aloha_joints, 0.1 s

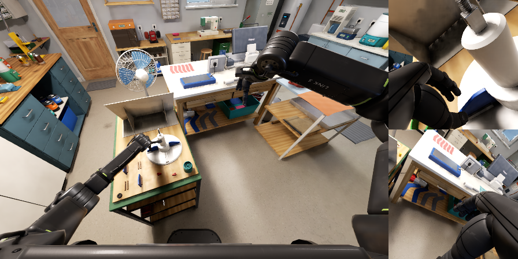R joints 99 49 -83 107 -112 81 -122, 563 -183 467, 0 0 -100, 100 0 0, 81, tips 13 -10 103, 18 89 104, 3 89 105, -11 90 102, -24 88 86. L joints 28 32 -43 78 9 -63 64, 579 273 87, 1 0 -100, -90 -44 -1, 24, tips 12 -21 104, 20 -57 105, 5 -58 105, -8 -34 55, -18 -33 50. Torso joints 938. Base. Head 0 49. Camera 133 0 756, 66 0 -75, 0 -100 0
[0.497, 0.558, -0.745, 1.365, 0.154, -1.091, 1.111, 0.29, 0.012, -0.021, 0.104, 0.020, -0.057, 0.105, 0.005, -0.058, 0.105, -0.008, -0.034, 0.055, -0.018, -0.033, 0.050, 1.721, 0.859, -1.454, 1.860, -1.956, 1.414, -2.129, 1.00, 0.013, -0.010, 0.103, 0.018, 0.089, 0.104, 0.003, 0.089, 0.105, -0.011, 0.090, 0.102, -0.024, 0.088, 0.086, 0.938, 0.000, 0.000, 0.000, -0.002, 0.848]

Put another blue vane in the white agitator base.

[0.453, 0.556, -0.693, 1.413, 0.083, -1.227, 1.264, 0.29, 0.013, -0.022, 0.104, 0.020, -0.057, 0.105, 0.005, -0.058, 0.105, -0.008, -0.034, 0.055, -0.018, -0.033, 0.050, 1.721, 0.859, -1.454, 1.860, -1.956, 1.414, -2.129, 1.00, 0.013, -0.010, 0.103, 0.018, 0.089, 0.104, 0.003, 0.089, 0.105, -0.011, 0.090, 0.102, -0.024, 0.088, 0.086, 0.938, 0.000, 0.000, 0.000, 0.000, 0.848]
